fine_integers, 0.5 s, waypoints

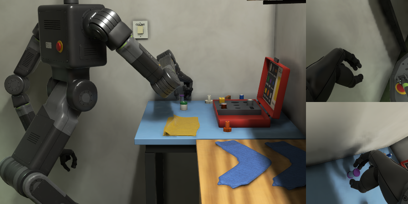R 524 -87 835, 0 0 -100, 100 -5 0, 35, tips 15 22 124, 24 72 125, 6 73 125, -10 40 66, -22 38 59. L 72 254 487, 28 5 -96, -95 -16 -28, 16, tips 15 -31 124, 23 -62 125, 7 -63 125, -10 -40 66, -21 -39 59. Base. Camera -880 -1613 1274, 61 76 -22, 78 -63 -2
52389,-8678,83518,22789,21601,-65,3526,1507,2209,12387,2380,7209,12515,643,7262,12488,-1012,4049,6603,-2169,3847,5907,7161,25449,48742,-22283,18751,-2686,1629,1494,-3128,12409,2340,-6228,12537,652,-6284,12537,-975,-4013,6575,-2108,-3897,5946,0,0,0

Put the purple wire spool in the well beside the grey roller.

52383,-8632,83511,22796,21642,14,2514,1507,2609,12387,2379,6611,12517,641,6663,12488,-1014,4052,6622,-2141,3849,5907,7155,25400,48762,-22279,18749,-2678,1668,1539,-3118,12487,2343,-6241,12464,648,-6342,12575,-982,-4007,6546,-2157,-3895,5952,-3,2,0
